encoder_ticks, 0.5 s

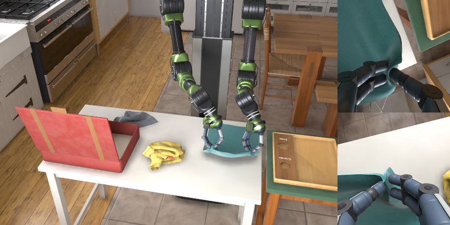R joints -24 33 71 28 -66 112, 696 83 152, 34 -1 -94, -14 -99 -4, 1, tips 0 -18 144, 12 0 145, -12 0 144. L joints 0 20 89 -36 -69 -115, 694 278 151, 34 0 -94, 51 84 18, 1, tips 0 1 143, 12 -16 146, -12 -17 145. Torso joints 652. Base. Camera 2027 173 1232, -81 -18 -56, -20 98 -1
1776,2420,2851,2371,1296,3323,1,0,-18,144,12,0,145,-12,0,144,2045,2274,3062,1643,1263,739,1,0,1,143,12,-16,146,-12,-17,145,652,0,0,2048

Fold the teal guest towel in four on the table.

1762,2379,2917,2366,1267,3317,0,0,9,130,12,-21,133,-12,-19,133,2045,2232,3120,1638,1245,749,0,0,-23,126,12,8,135,-12,1,137,652,0,0,2048
